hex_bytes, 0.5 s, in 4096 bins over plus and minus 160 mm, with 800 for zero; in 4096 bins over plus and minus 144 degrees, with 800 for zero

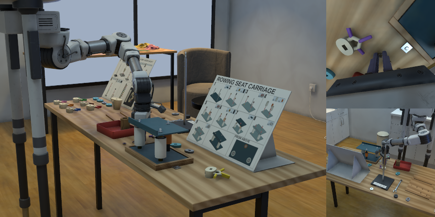R -83 526 1719, 0 100 0, -13 0 -99, 12. Base. Camera 539, 0 23 97, 100 0 0

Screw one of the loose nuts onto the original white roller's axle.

7FE7F94F3800800800F04800800800
